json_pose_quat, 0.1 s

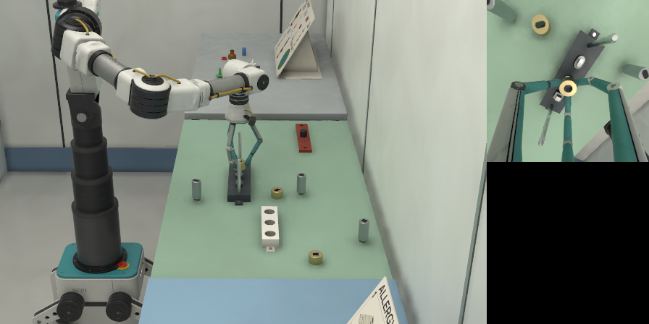R 514 -217 77, 0 0 -100, -100 1 0, 32, tips 0 -22 198, 20 12 199, -20 11 199. Base. Camera 522 -2314 1109, 0 90 -44, 100 0 0
{"arm": {"position": [0.514, -0.217, 0.077], "rotation": [0.002, -0.702, 0.712, -0.001], "gripper": 0.032, "thumb": [0.000, -0.022, 0.198], "index": [0.020, 0.012, 0.199], "middle": [-0.020, 0.011, 0.199]}, "base": [0.000, 0.000, 0.000]}

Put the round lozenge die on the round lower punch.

{"arm": {"position": [0.515, -0.219, 0.073], "rotation": [-0.004, -0.702, 0.712, 0.006], "gripper": 0.018, "thumb": [0.000, -0.008, 0.194], "index": [-0.001, 0.001, 0.192], "middle": [0.001, 0.000, 0.191]}}
